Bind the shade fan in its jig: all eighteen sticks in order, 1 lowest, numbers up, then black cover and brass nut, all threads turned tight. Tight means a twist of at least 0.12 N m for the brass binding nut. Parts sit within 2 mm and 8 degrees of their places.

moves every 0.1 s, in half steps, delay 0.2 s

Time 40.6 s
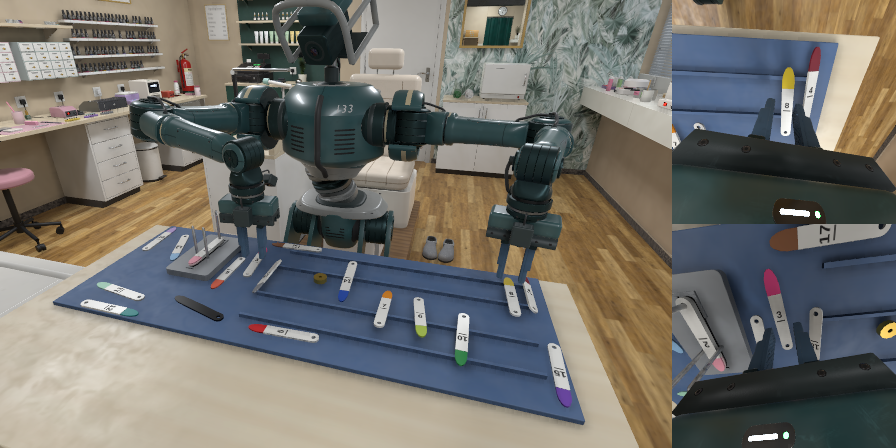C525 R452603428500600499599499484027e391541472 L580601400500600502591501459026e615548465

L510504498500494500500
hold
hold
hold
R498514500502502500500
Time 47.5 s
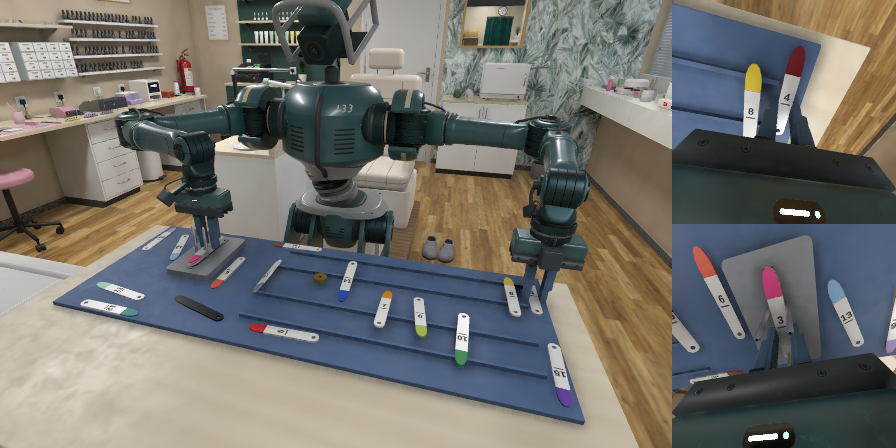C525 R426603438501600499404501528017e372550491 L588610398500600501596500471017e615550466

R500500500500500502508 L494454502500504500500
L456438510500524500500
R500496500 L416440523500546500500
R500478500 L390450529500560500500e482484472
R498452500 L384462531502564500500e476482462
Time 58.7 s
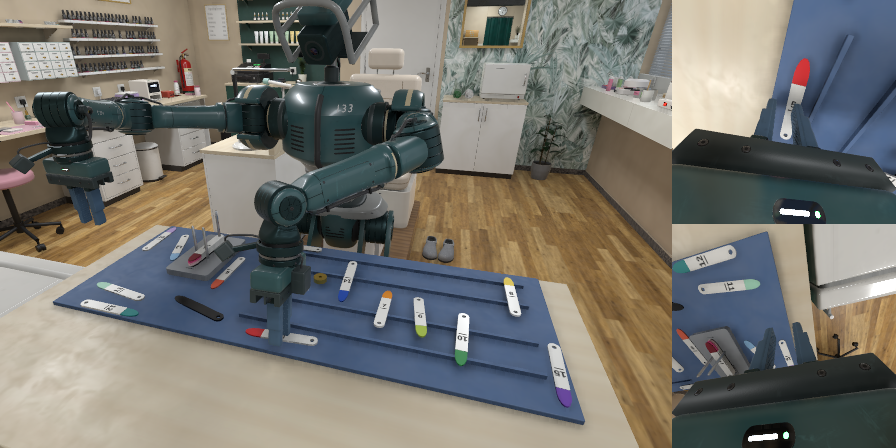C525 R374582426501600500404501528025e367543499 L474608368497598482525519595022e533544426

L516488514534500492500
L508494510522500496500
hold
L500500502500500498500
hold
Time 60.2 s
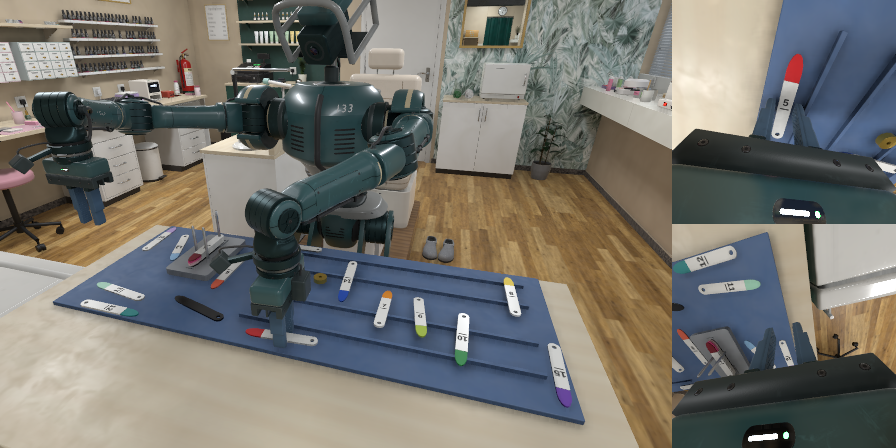C525 R374582426501600500404501528025e367543499 L475610371501600501522499598025e522549428

hold
hold
hold
L500498500
L500478500
L498454502500508500500
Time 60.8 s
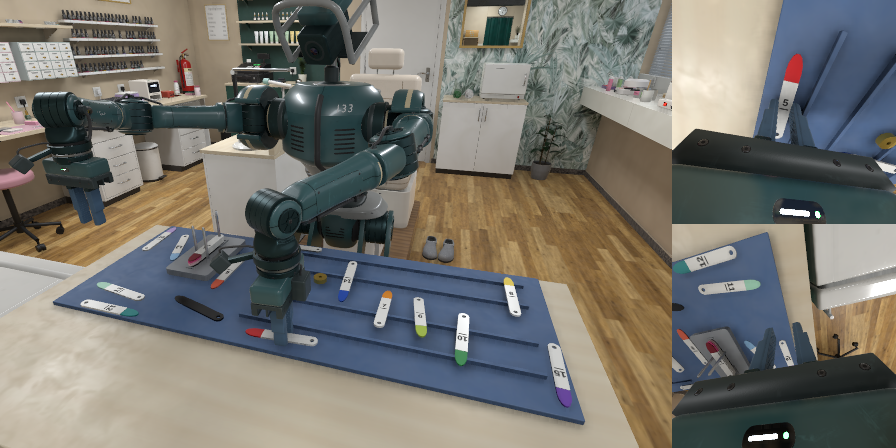C525 R374582426501600500404501528025e367543499 L475610371501600501522499598017e522549428

L486438518500540500500
L474438536500574500500
L466452546500594500500
L464464548502600500500
L464472548502602500500
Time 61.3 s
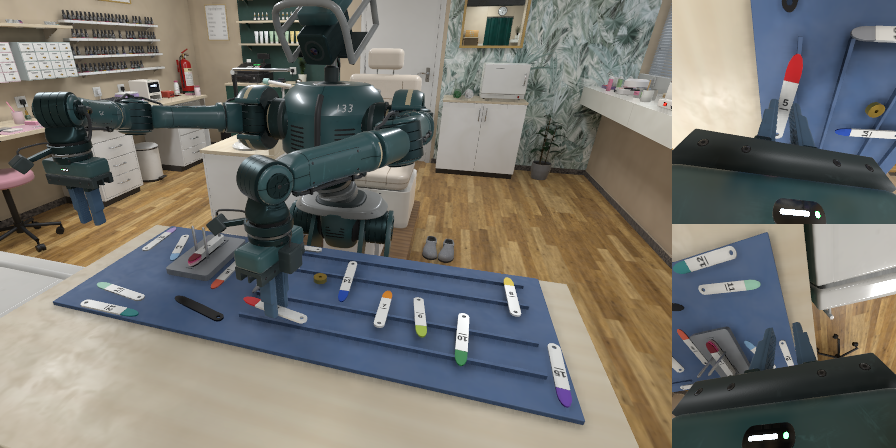C525 R374582426501600500404501528025e367543499 L471597377501600500562499578017e525541428

L462476548502604500500
L464480548502602500500
L462482548502604500500
L464484548500602500500
L464484548500602500500
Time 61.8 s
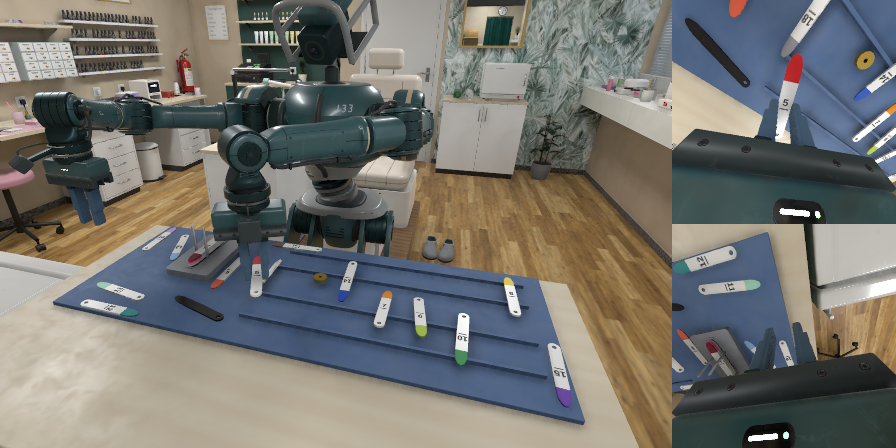C525 R374582426501600500404501528025e367543499 L461591389501600501600499497017e524537429

L464486548502602502500
L462486548502604502500
L464488548502604500500
L464488548500604500500
L462490548500604500500
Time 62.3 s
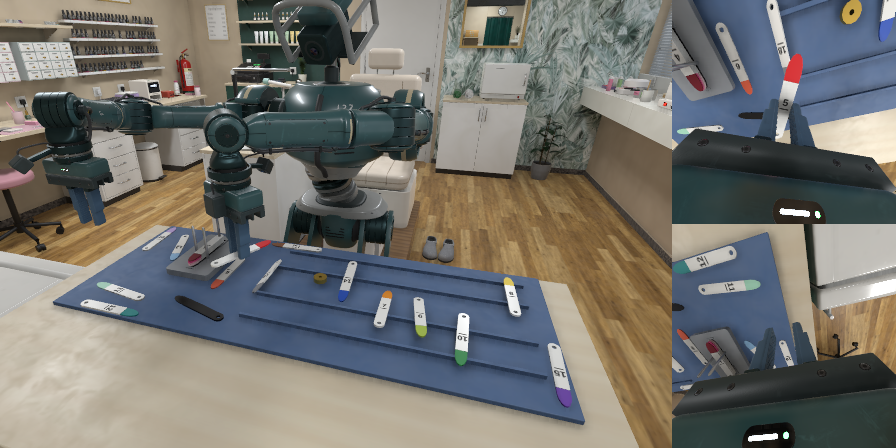C525 R374582426501600500404501528025e367543499 L452587401500600501564500424017e521536430

L464490548500602500500
L464490550500604500500
L464490548502604502500
L462492548502604500500
L464496546500602500500
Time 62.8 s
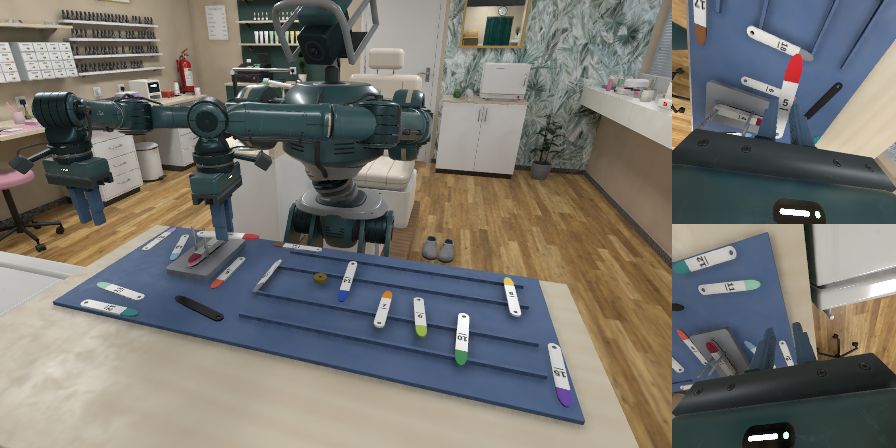C525 R374582426501600500404501528025e367543499 L441584415501600501467501406017e513535433

L462496548500604500500
L464494548500602502500
L464496548500602500500
L464498546500600500500
L468502542500590500500
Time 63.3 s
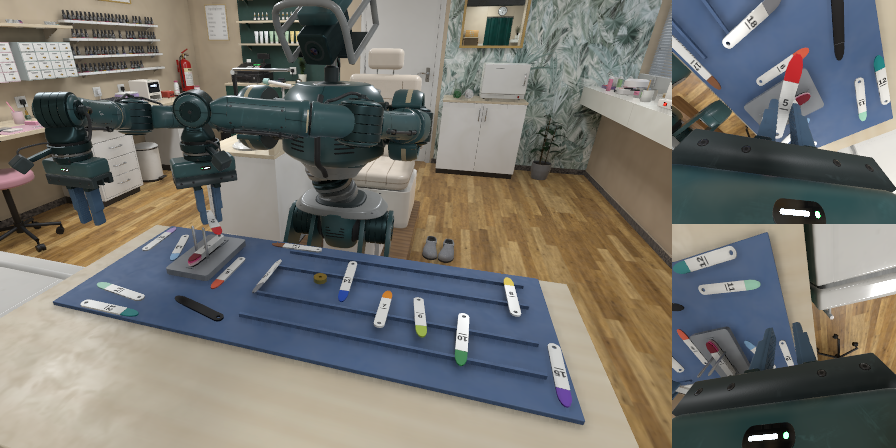C525 R374582426501600500404501528025e367543499 L433583426500600501408501461017e507536437

L474504534500574500500
L484508522502550500500
L490512512502528500500
L496510504500512502500
hold
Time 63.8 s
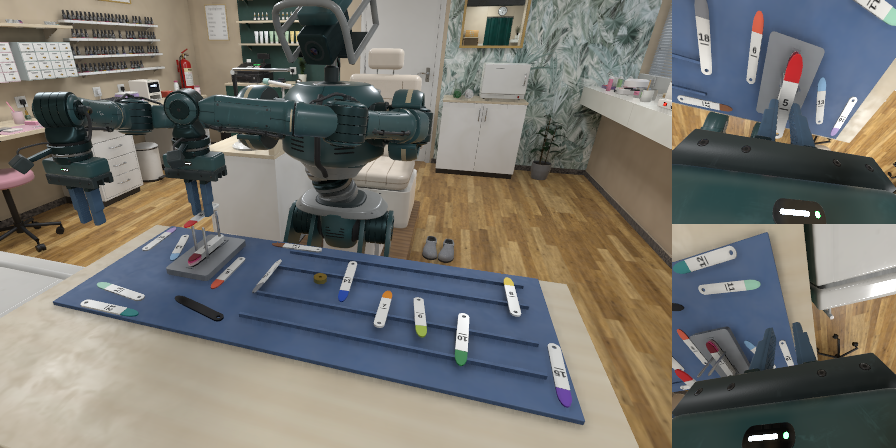C525 R374582426501600500404501528025e367543499 L426584434501600501403501526017e500537441

hold
hold
L500504500
L500510500
L500514500
L500518498
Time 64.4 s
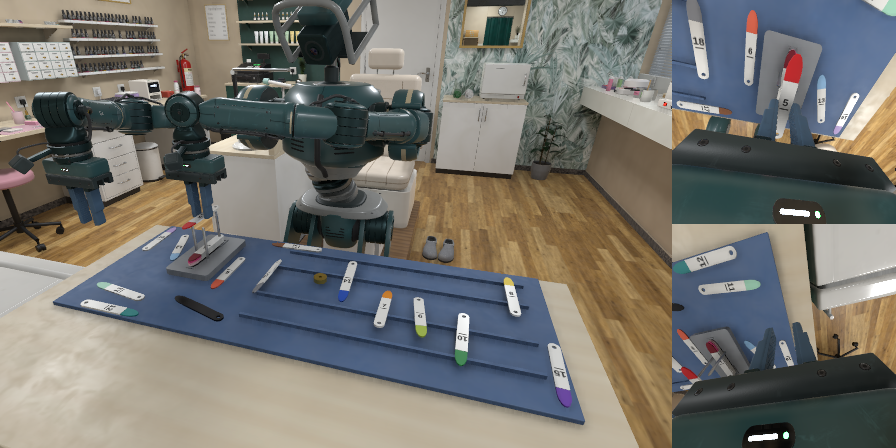C525 R374582426501600500404501528025e367543499 L426585435500600501404500529017e500537441

L500524498
L500526500
L500516500
hold
hold
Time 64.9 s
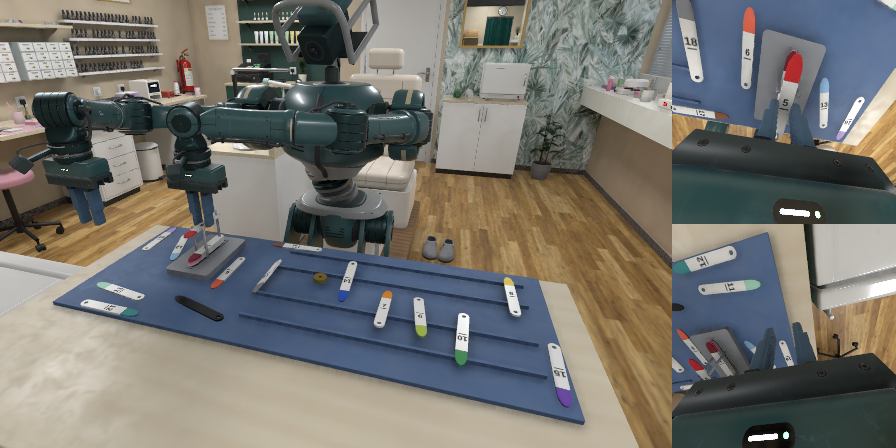C525 R374582426501600500404501528025e367543499 L426590435500600501404500529017e500540440

L500524500
L500548500
L500556500
L500546500
L500528500
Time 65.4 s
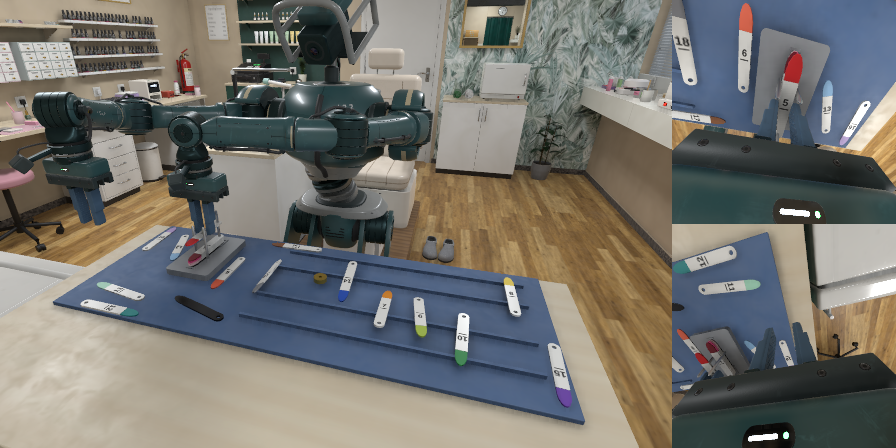C525 R374582426501600500404501528025e367543499 L426596435500600501404500529017e500543440

hold
hold
hold
L500498502500500500513
hold
L500500500
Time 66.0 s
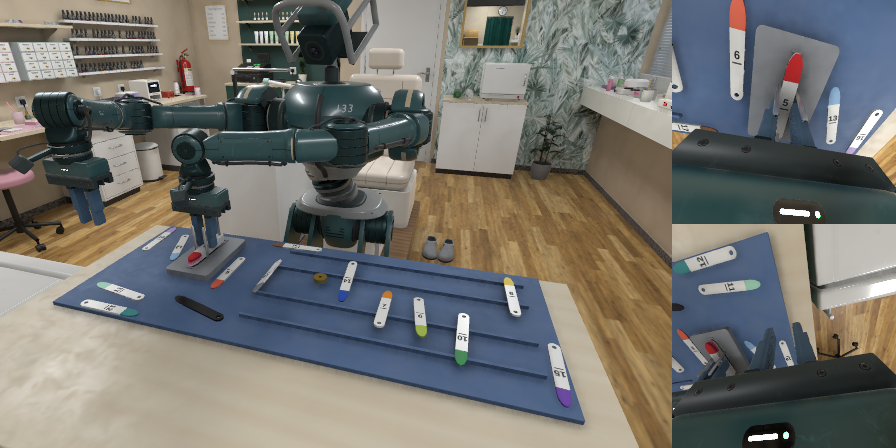C525 R374582426501600500404501528025e367543499 L426602435500600501404500529017e500546439

hold
hold
hold
L500486500
L500462500
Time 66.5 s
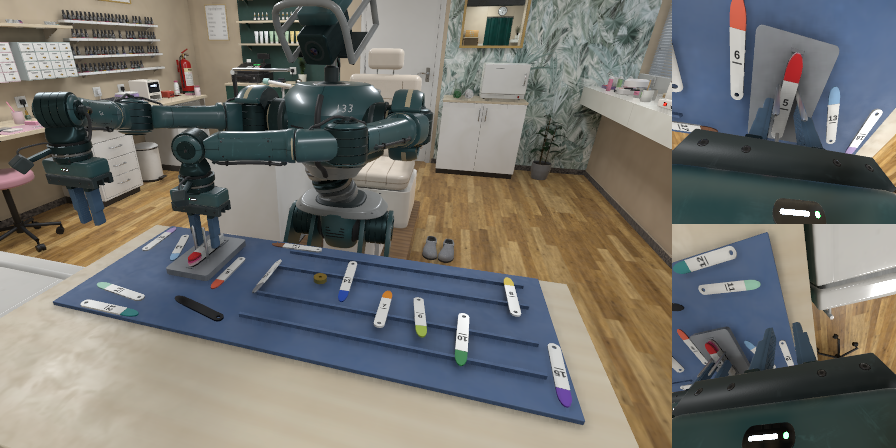C525 R374582426501600500404501528025e367543499 L426602435500600501404500529030e500546439

L502426500500498500500
L504394498500496500500
L526400486500474498500
L562444468500438498500
R502488500 L590488451500412500500
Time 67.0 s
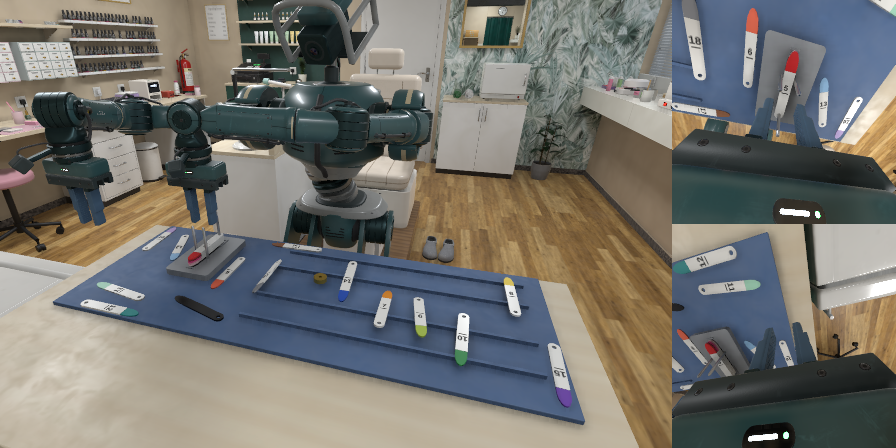C525 R374582426501600500404501528025e367543499 L426585434500600501403500526030e500539440

R504464498 L598508443500404500500
R530448498 L598514445502402500500
R578454495 L598516447502402500500
R616470493e518480472 L598518445500402498500e592500475
R634486493e524482464 L598520445500402498500e594496483
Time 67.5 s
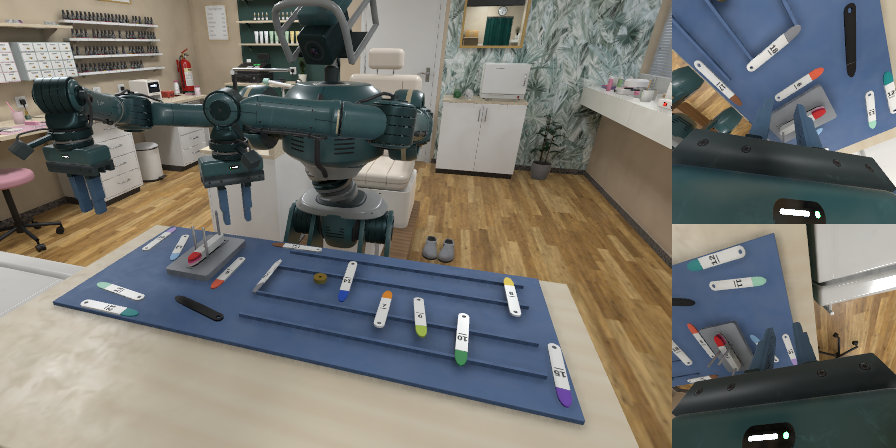C525 R378575426501600500404501528025e368541498 L449583422500600501414500449030e521535430

R632502493 L596520447500402500500
R632516493500500500500 L596520447500402500500
R632528493 L598522445502402500500
R630542495 L598524445502402498500
R618560495 L598524445500402498500
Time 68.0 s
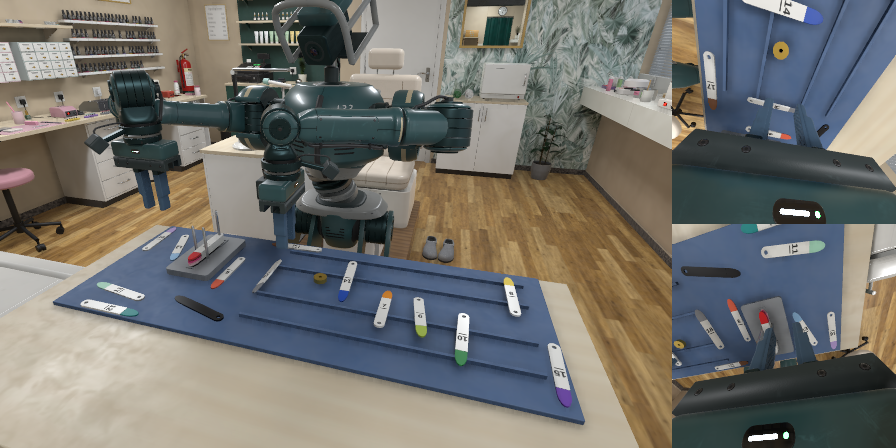C525 R415575424500600500404500528025e377538486 L478589407500600501495501400030e550536425

R604578495 L596524447500404498500
R580588495500498500500 L596524447500404500500
R552588498 L594526447500404500500
R526576500 L588526451500410498500
R510554500 L576524457500422498500
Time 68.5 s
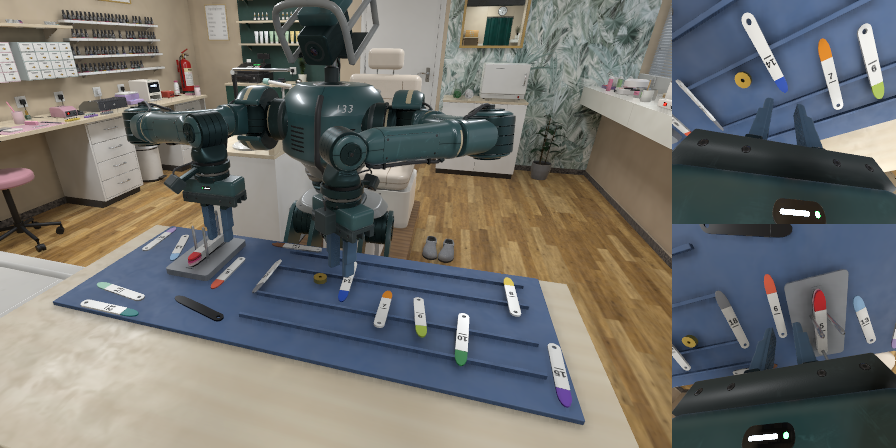C525 R439593423499600500404499527025e385545476 L501594395500600501567501426030e566539427

R502528500 L558522468500442498500e530500512
R500510500 L538518478498462500500e520500508
R500502500 L520510488498480500500
hold
hold
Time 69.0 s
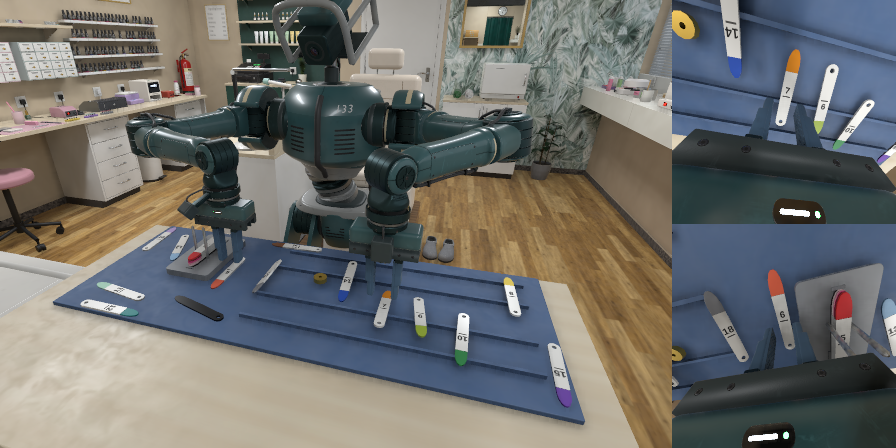C525 R441603423500600500404500527025e386550475 L517600386500600501596500473030e576541431

hold
R500514500
R500528498500502498500
R498534498
R498526500
R500516502
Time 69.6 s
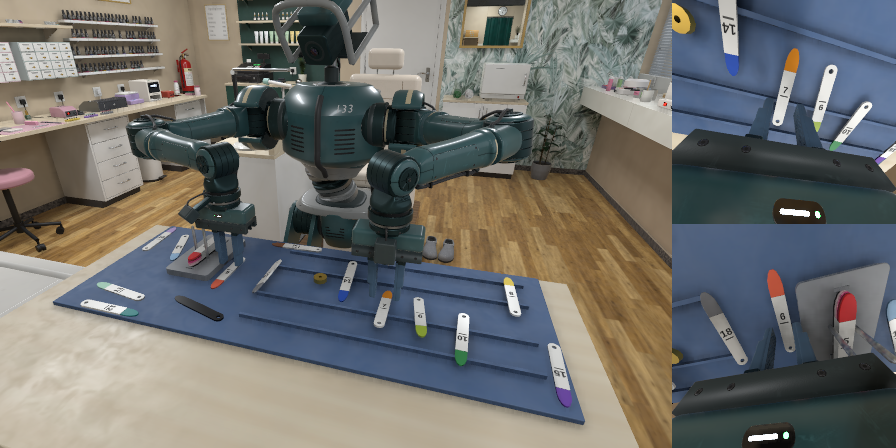C525 R441605423500600500404500528025e386552475 L517600386500600501597500474030e576541431

hold
hold
R500502500500500500475
hold
hold
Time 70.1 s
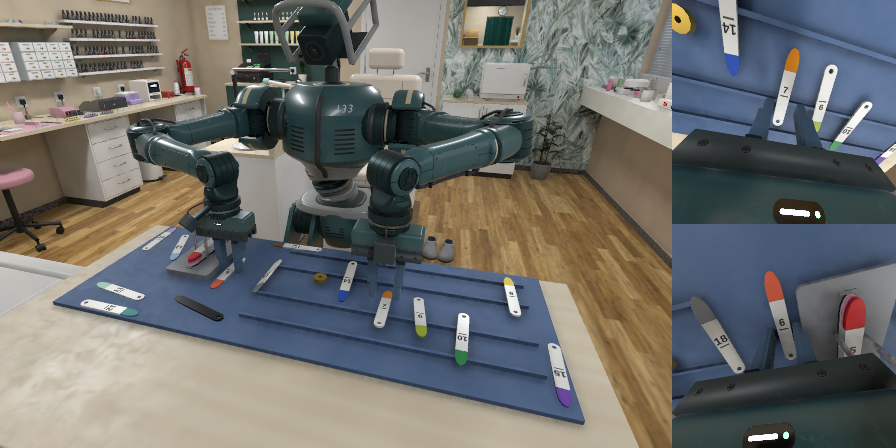C525 R441609423501600500404501528025e386554475 L517600386500600501596500474030e576541431

hold
R502498500
R500480500e500482500 Le500500500
R498454502
R490420510
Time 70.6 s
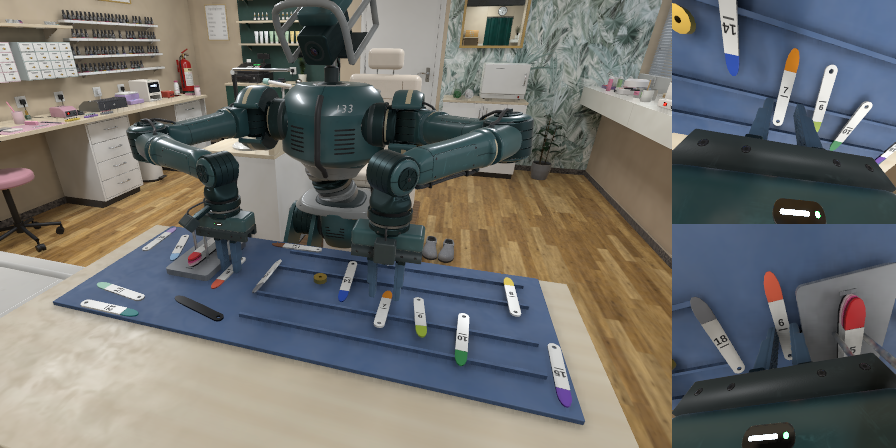C525 R441608423501600500404501528017e386553475 L517600386500600501596500474030e576541431

R480400518
R464398532
R452412546
R444444554
R446478552
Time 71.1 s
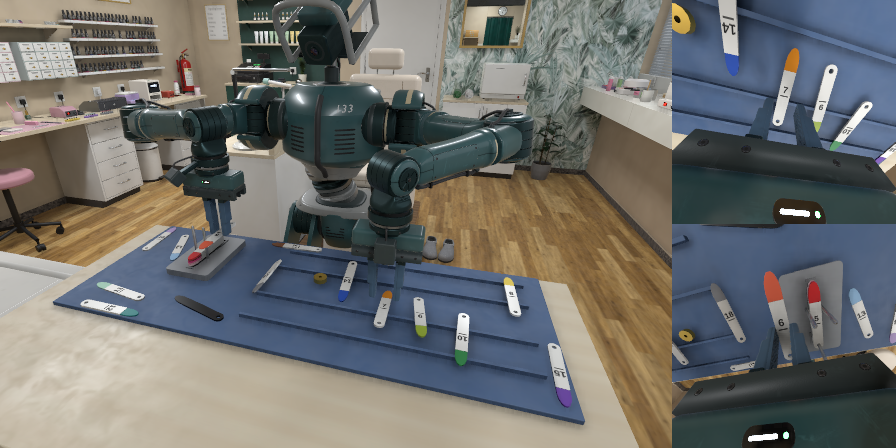C525 R435587428501600499404501528017e382544479 L517600386500600501596500474030e576541431

R464504534
R484516516
R496514506
R498506500
hold
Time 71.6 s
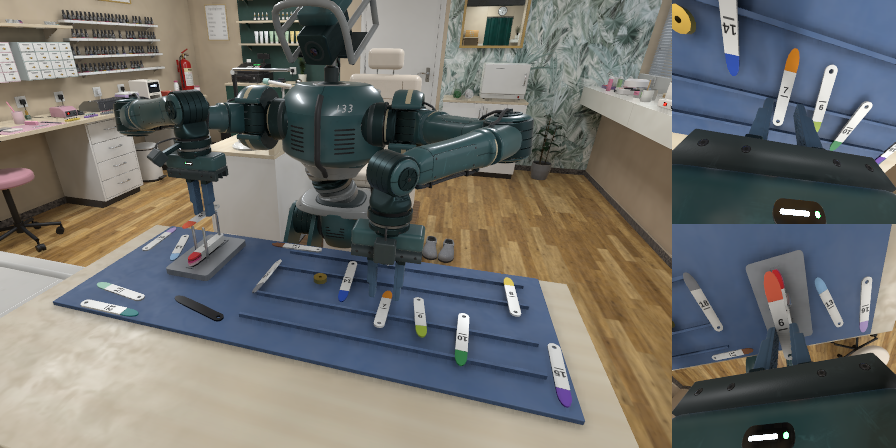C525 R426583438500600500404500528017e373542490 L517600386500600501596500474030e576541431

hold
R500504500500498500500 L500510502494500502500
R500510500 L500520504488502504500
R500516500 L500526502486502504500
R500520500 L498528496488500504500
R500524500 L498528496492500502500
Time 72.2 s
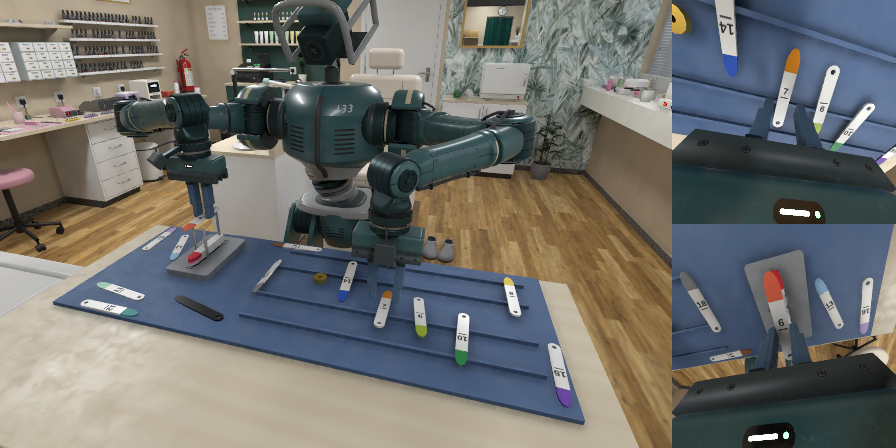C525 R426585437500600500404501527017e373543490 L517602386499600497596500473030e578542431

R500524500 L500524498
R500516500 L500512498
hold
hold
hold
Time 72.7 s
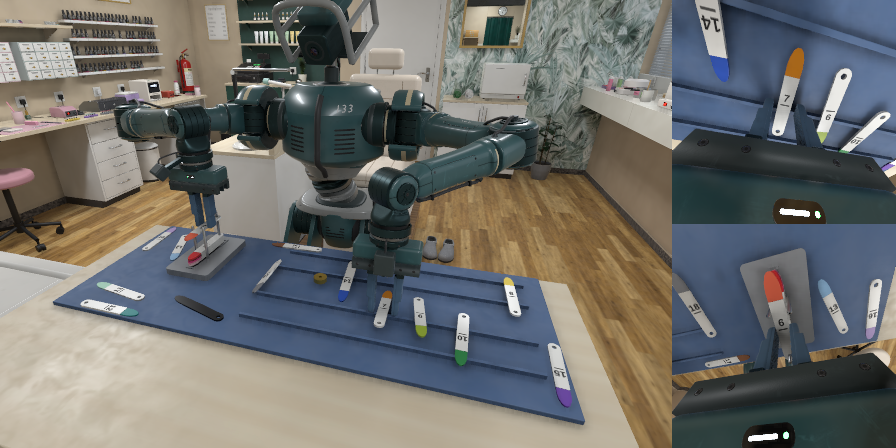C525 R426590437500600500404500527017e373545490 L517608386498600491596500473030e580544432

R500522500 L500500500500500500470
R500546500
R500552500
R500542500
R500524500
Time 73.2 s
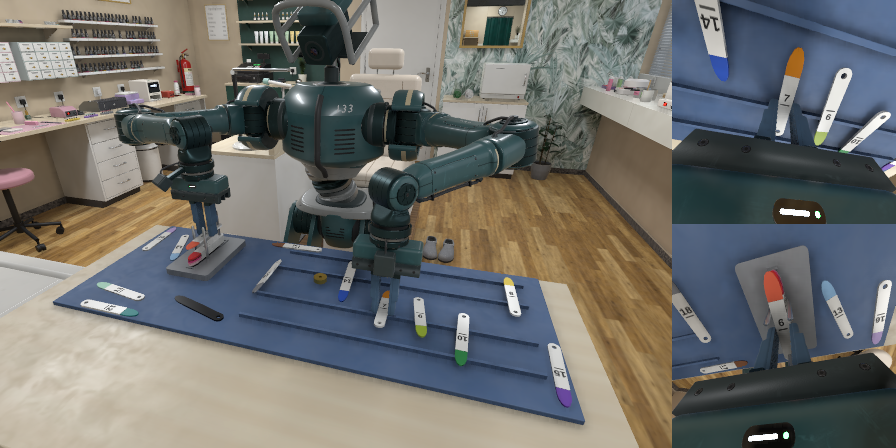C525 R426596437501600500404501527017e372547490 L517608386498600491596500473018e580544432

hold
hold
R500502500500500500513
hold
hold
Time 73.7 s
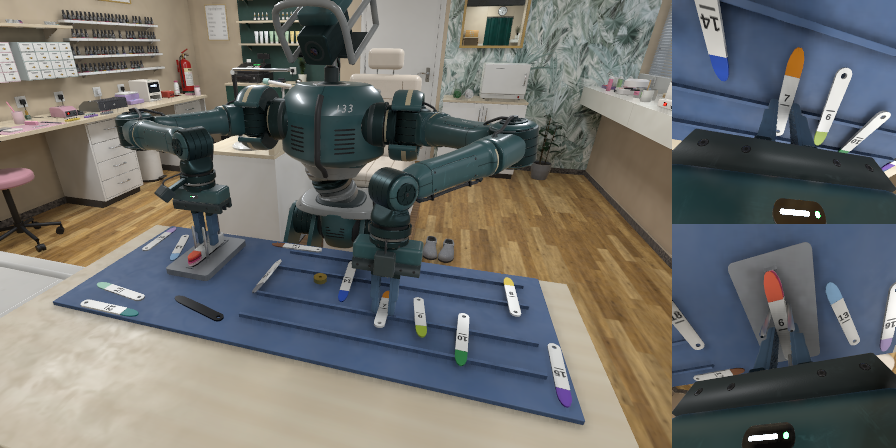C525 R426600437501600500404501527018e372550490 L517608386498600491596500473017e580544432

hold
L498496500
L494478504500506500500
R500494500 L484456510502516498500
R500476500 L456442526502544494500
R498450500e502472498 L426442543504574492500e474484492
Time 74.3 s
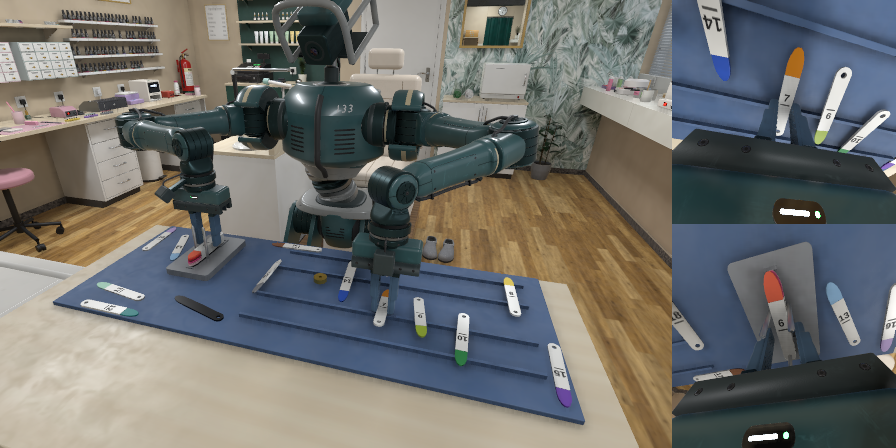C525 R426601437501600500404501527030e372550490 L516607386497600491596500472017e580544432

R492420496500508500500e504458498 L410452553504590490500e436470480
R482404488500522500500e504454500 L406464555504594490500
R456426476502550500500 L404468557504596492500
R430462464502574500500 L404472557504596494500
R416486457500588500500 L402476557504596496500
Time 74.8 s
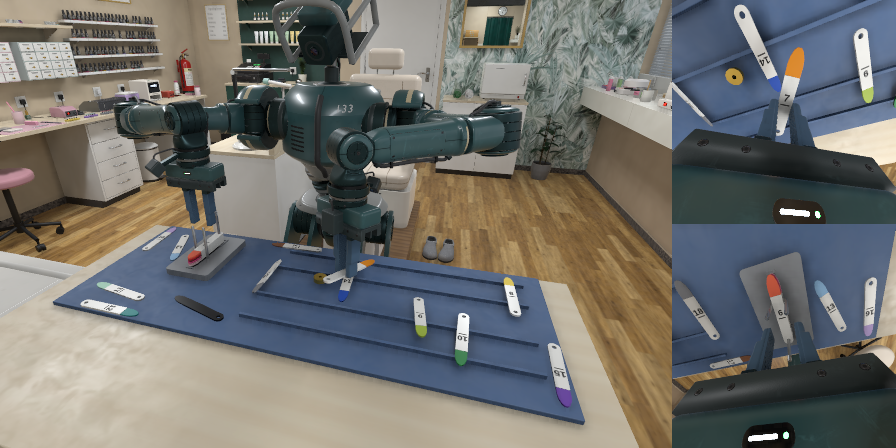C525 R424585436500600499406500534030e373543490 L498593396499600495560496420017e567537428

R412496457500592500500 L402480555504596496500
R414502457500592500500 L406482555506598496500
R416506457500592500500 L404484557506598498500
R416508457500592502500 L404484557504598500500
R418508459500590502500 L404486555502598500500
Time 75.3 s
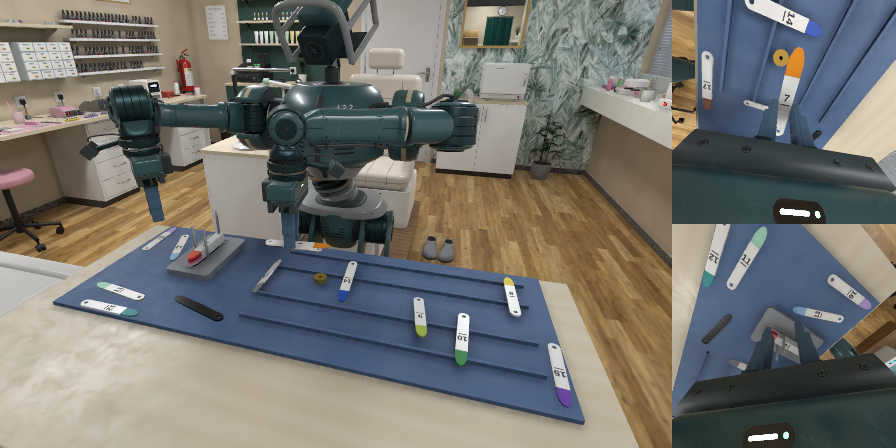C525 R404580426501600500455500590030e372541492 L473587411501600499476500403017e545535426

R428508462500578502500e512494484 L404488555500596500500
R440508468500564502500 L402490555500596502500
R458506478500546502500 L402492555500598502500
R474504486500528500500 L406496553500596502500
R488502492498512500500 L418498547500584500500
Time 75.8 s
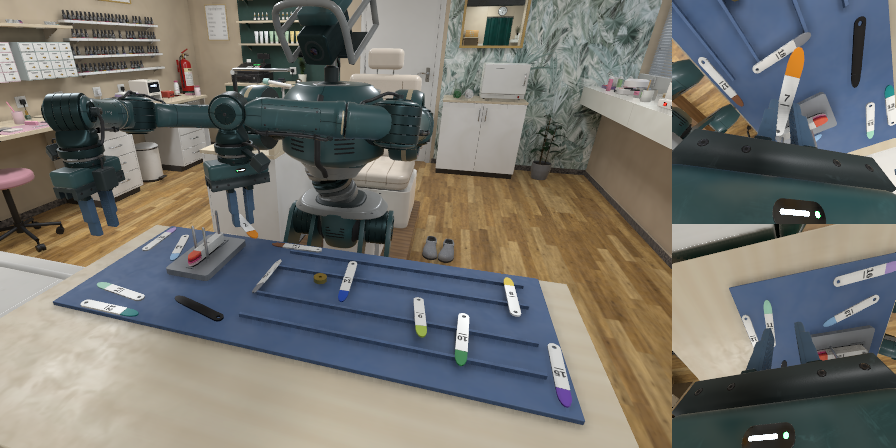C525 R384582415501600500528499596030e374540488 L447583425501600501410502457017e521535430

L432502538500570500500
R500500500500500502500 L454508526500548502500
R500500500 L474512514500526502500
L490508504500510502500
hold
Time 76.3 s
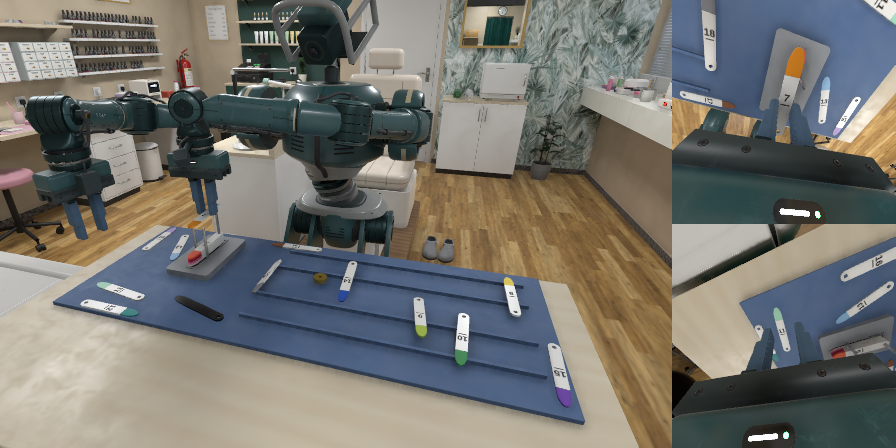C525 R380582413501600500541499591030e375540487 L427584436501600501403501526017e500537441

hold
L500506500500500500500
L500512500
L500516500
L500518498
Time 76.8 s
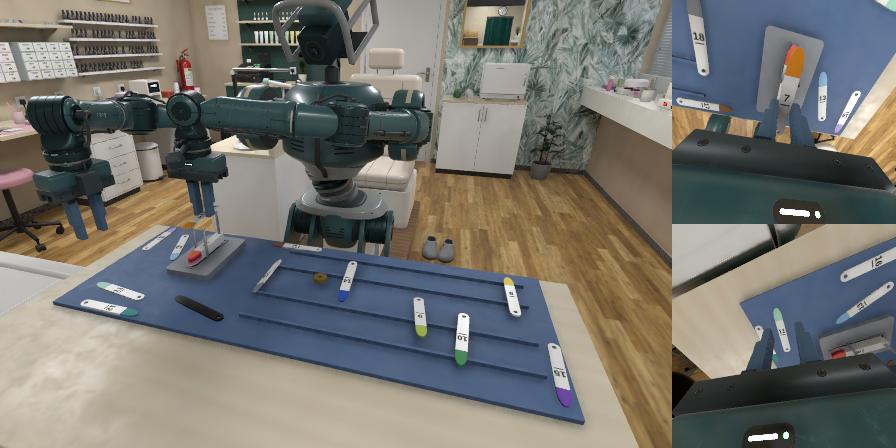C525 R380582413501600500541500591030e375540487 L426585436500600501404500528017e500537441

L500524500
L500526500
L500516500
hold
hold
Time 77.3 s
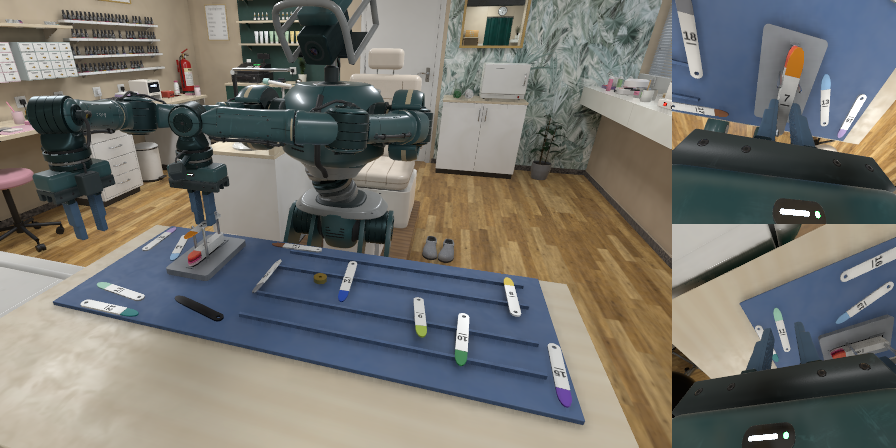C525 R380582413501600500541500591030e375540487 L426590436501600501404500528017e500540440

L500522500
L500542500
L500548500
L500536500
L500520500
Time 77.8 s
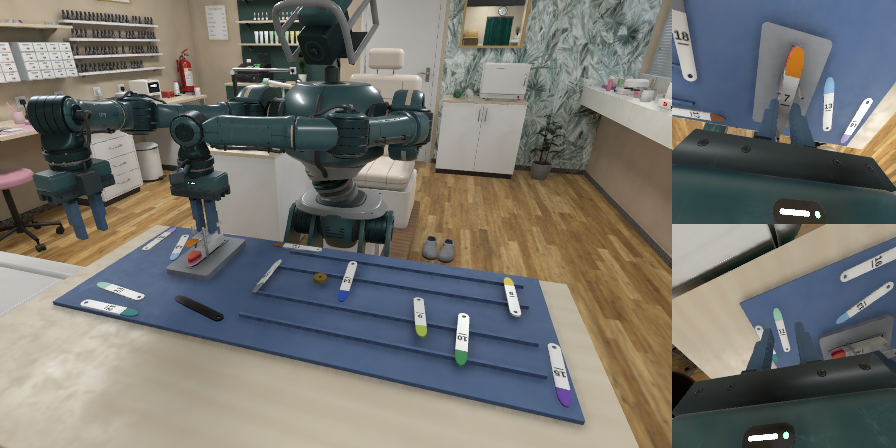C525 R380582413501600500541500591030e375540487 L426597436501600501404500529017e500544440

L500508500
hold
hold
hold
L500500500500502500513
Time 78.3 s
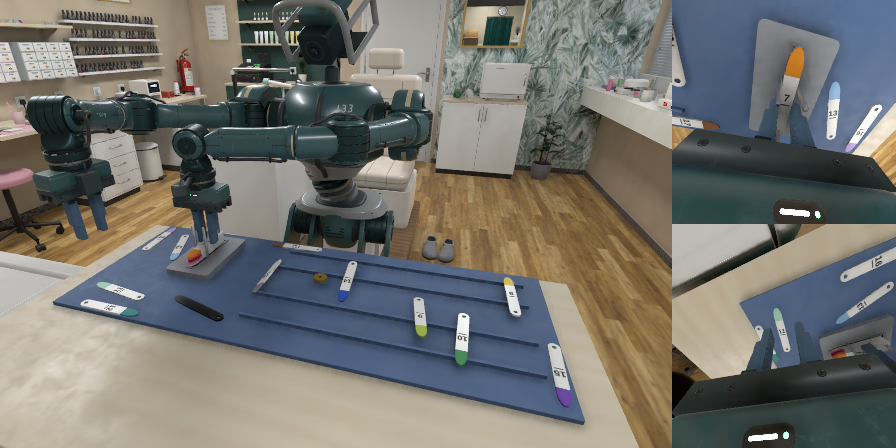C525 R380582413501600500541500591030e375540487 L426600436501600501404500528017e500545439

hold
L500500500500500500500
hold
L500496500
L502476500
L512456498500494500500
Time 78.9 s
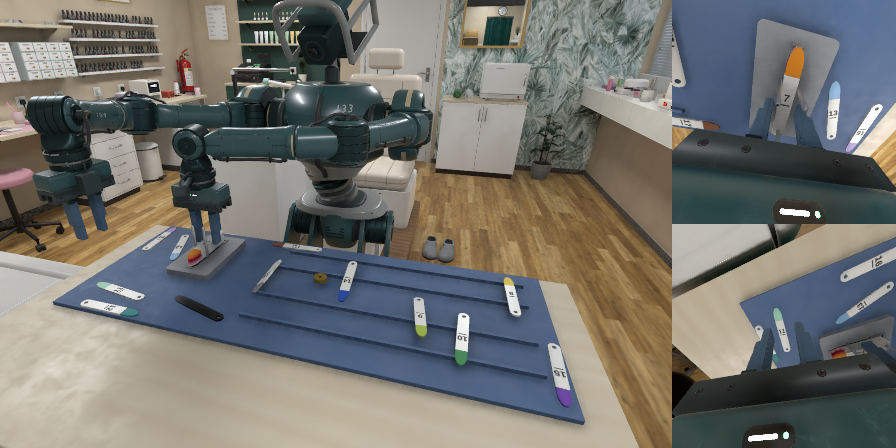C525 R380582413501600500541500591030e375540487 L426600436501600501404500529030e501545439

L552458486500468500500
L594474471500444500500
L618488463500430500500
L622494463500426500500
L624500465500426498500
